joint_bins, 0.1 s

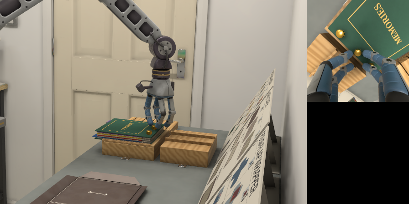R joints 61 48 85 0 47 -111, 573 -563 916, 0 0 -100, 64 77 0, 22, tips 18 -19 147, 18 19 147, -18 19 147, -18 -18 147. Torso joints 461. Camera -889 -939 1304, 94 26 -21, 27 -96 4

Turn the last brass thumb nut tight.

127 127 130 128 126 82 46 128 128 128 128 128 128 128 128 128 128 128 128 128
